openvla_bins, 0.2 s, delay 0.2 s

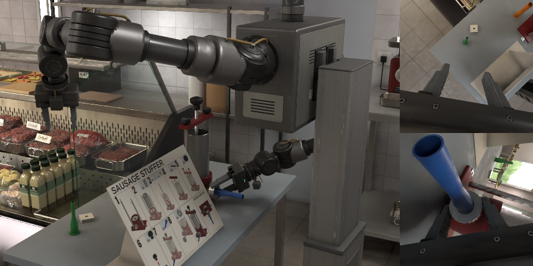R 57 206 2011, -88 46 -9, -26 -64 -72, 53. L -387 -26 1554, -5 78 62, 99 -4 13, 60. Base. Camera 842, 0 -96 -29

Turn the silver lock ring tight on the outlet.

127 128 127 180 137 104 158 128 128 128 128 128 128 138 128 128 128
